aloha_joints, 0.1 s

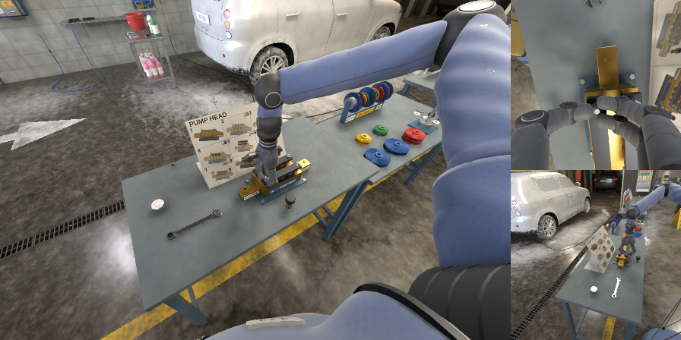R joints 106 42 -114 124 -73 2 163, 621 -199 101, 0 0 -100, 99 12 0, 3, tips 0 -15 158, 15 10 160, -15 11 160. Torso joints 719. Base. Head -15 46. Camera 134 -27 695, 67 -18 -72, -26 -97 0
[1.845, 0.734, -1.991, 2.161, -1.267, 0.038, 2.840, 0.02, 0.000, -0.015, 0.158, 0.015, 0.010, 0.160, -0.015, 0.011, 0.160, 0.719, 0.000, 0.000, 0.000, -0.261, 0.805]

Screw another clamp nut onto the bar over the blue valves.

[1.844, 0.734, -1.990, 2.159, -1.267, 0.038, 2.843, 0.05, 0.000, -0.018, 0.158, 0.015, 0.013, 0.160, -0.015, 0.014, 0.160, 0.719, 0.000, 0.000, 0.000, -0.261, 0.805]
